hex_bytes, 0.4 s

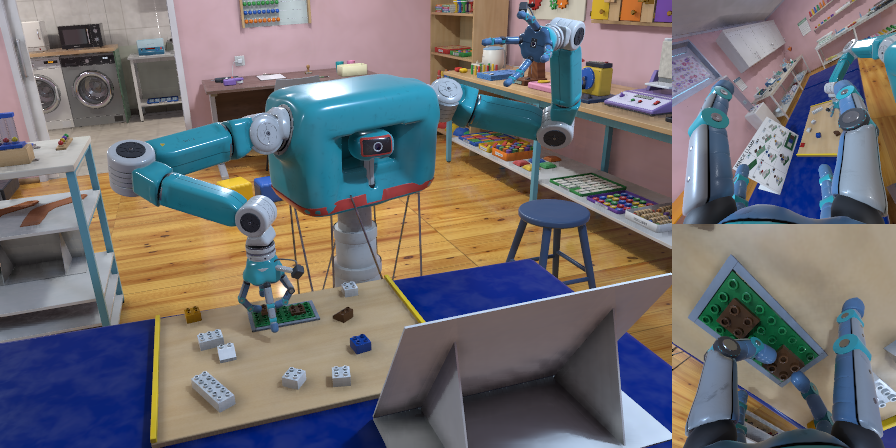R -179 619 1075, 1 100 1, -96 1 -27, 26, tips 0 -20 111, 81 0 120, 0 20 112, -75 0 122. L 378 140 1302, -74 7 -66, -66 -21 72, 126, tips 0 73 123, 73 0 123, 0 -73 123, -73 0 123. Base. Camera 658, -2 37 93, 100 6 0

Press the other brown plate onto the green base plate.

7E080782C8007FF823E97800800800800800800800800800800800800800800800800800800000800800800800800800800800800800800800800800800
